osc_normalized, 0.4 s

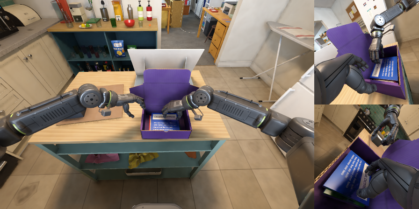R 508 -70 919, 9 8 -99, 18 98 9, 48, tips 13 9 104, 17 70 106, 3 70 105, -11 70 102, -23 72 92. L 485 86 992, -4 -36 -93, -61 75 -26, 48, tips 13 -10 104, 18 -70 106, 4 -69 105, -11 -70 102, -22 -70 93. Base. Head 0 47. Camera 134 0 1414, 68 0 -73, 0 -100 0

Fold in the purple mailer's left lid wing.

[-0.009, 0.092, -0.105, -0.093, 0.097, 0.193, -0.20, 0.000, 0.000, 0.000, 0.000, 0.000, 0.000, 0.000, 0.000, 0.000, 0.000, 0.000, 0.000, 0.000, 0.000, 0.000, 0.102, 0.229, 0.017, -0.251, 0.295, 0.239, -0.18, 0.000, 0.000, 0.000, 0.000, 0.000, 0.000, 0.000, 0.000, 0.000, 0.000, 0.000, 0.000, 0.000, 0.000, 0.000, 0.000, 0.000, 0.000, 0.000, 0.000]
